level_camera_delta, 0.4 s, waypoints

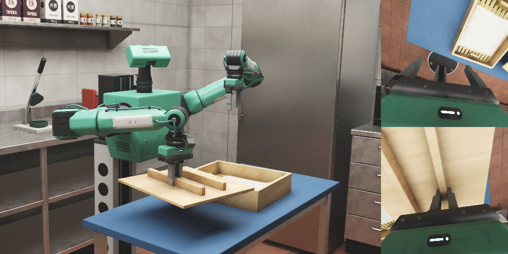R -41 441 1513, -1 100 0, -75 0 -66, 16. L 194 262 2080, 0 100 0, -41 0 -91, 110. Base. Camera 578, 0 17 99, 100 -2 0

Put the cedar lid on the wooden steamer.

R594482625499485500484 L501500501 B500500500
